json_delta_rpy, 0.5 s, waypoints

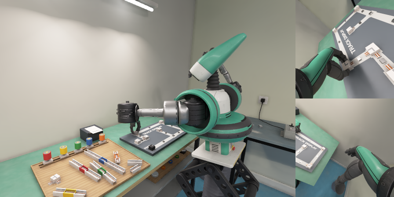R 327 -400 1267, 0 0 -100, 100 0 0, 96, tips 15 -12 123, 21 106 124, 4 106 125, -13 107 122, -28 104 102. L 557 58 858, 3 -3 -100, -1 100 -3, 26, tips 14 -27 124, 23 -67 125, 6 -68 125, -10 -43 56, -22 -42 51. Base. Camera -232 833 1351, 64 -74 -21, -75 -66 3

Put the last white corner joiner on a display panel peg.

{"right": {"position": {"x": 1.2, "y": 0.0, "z": -0.4}, "rotation": {"roll": 0.0, "pitch": 0.1, "yaw": 0.0}}, "left": {"position": {"x": -0.3, "y": 1.2, "z": -6.0}, "rotation": {"roll": 0.5, "pitch": 0.1, "yaw": -0.1}, "grip": 0.48, "thumb": {"thumb_x": -0.1, "thumb_y": 8.8, "thumb_z": -0.1}, "index": {"index_x": 0.8, "index_y": -13.7, "index_z": 0.8}, "middle": {"middle_x": -0.1, "middle_y": -10.5, "middle_z": 0.3}, "ring": {"ring_x": 0.0, "ring_y": 2.8, "ring_z": 5.8}, "little": {"little_x": 0.5, "little_y": 1.6, "little_z": 4.8}}, "base": {"forward": 0.0, "left": 0.1, "turn_left": 0.0}}
